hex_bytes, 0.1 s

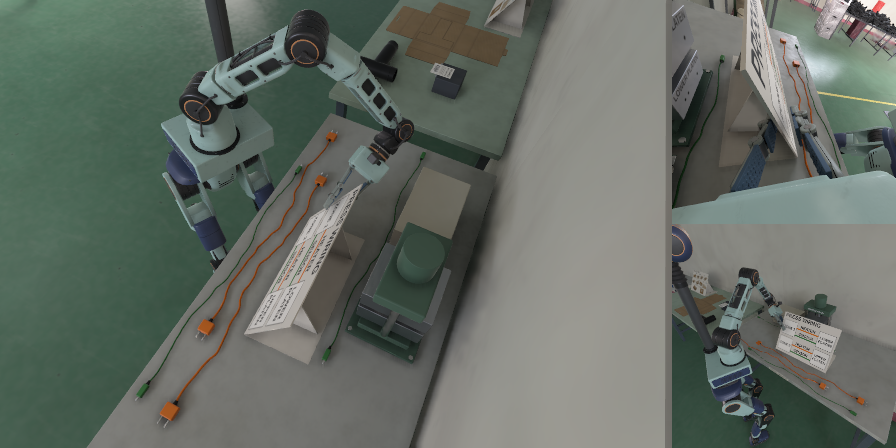R 53 908 643, -60 53 -60, -79 -51 34, 26. Base. Camera 1071, 5 84 54, 100 -6 0

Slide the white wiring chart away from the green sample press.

81C7FF81D8088267FDD19800800800
